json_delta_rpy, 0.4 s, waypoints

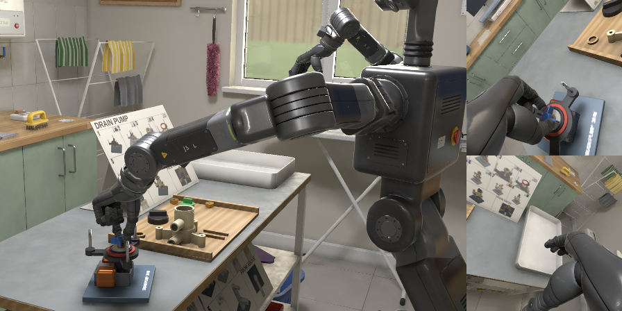R 392 -190 370, 0 0 -100, 100 0 0, 96, tips 15 -12 123, 21 106 124, 4 106 125, -13 107 122, -28 104 102. L 354 592 112, 0 0 -100, -100 8 0, 1, tips 16 -35 123, 16 -58 125, 7 -45 63, -10 -43 56, -22 -42 51. Base. Camera -451 1282 539, 59 -77 -23, -79 -61 4

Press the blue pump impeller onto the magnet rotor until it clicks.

{"right": {"position": {"x": -0.9, "y": -0.9, "z": 0.1}}, "left": {"position": {"x": -0.9, "y": -0.7, "z": -10.5}, "rotation": {"roll": 0.0, "pitch": 0.1, "yaw": 0.0}, "grip": 0.00, "thumb": {"thumb_x": 4.1, "thumb_y": -33.7, "thumb_z": -16.9}, "index": {"index_x": 7.0, "index_y": 33.9, "index_z": -20.0}, "middle": {"middle_x": -0.1, "middle_y": 0.0, "middle_z": 0.3}, "ring": {"ring_x": -0.2, "ring_y": 0.2, "ring_z": -0.1}, "little": {"little_x": 0.5, "little_y": 0.4, "little_z": 0.3}}, "base": {"forward": -0.1, "left": 0.3, "turn_left": 0.0}}
